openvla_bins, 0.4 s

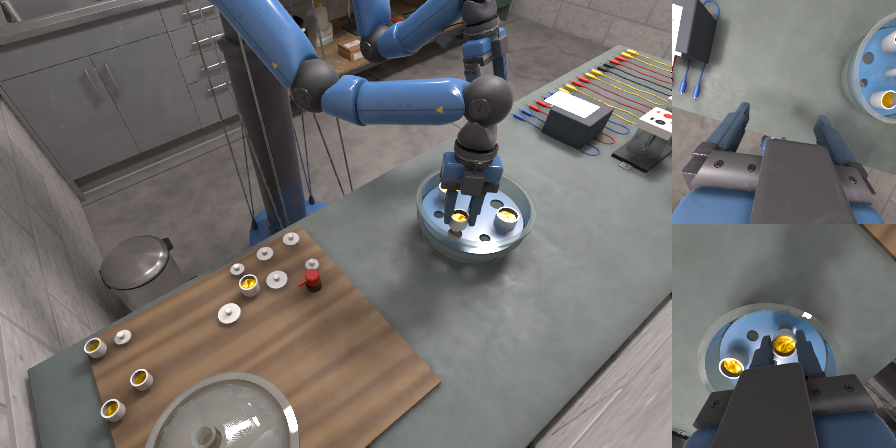R 235 -15 734, 2 78 63, -99 -9 14, 34. L 353 -303 887, 32 81 50, -70 55 -44, 94. Base. Camera 663, -5 -66 -75

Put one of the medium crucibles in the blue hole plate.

129 140 142 128 128 128 76 128 128 128 128 128 128 255 128 128 128
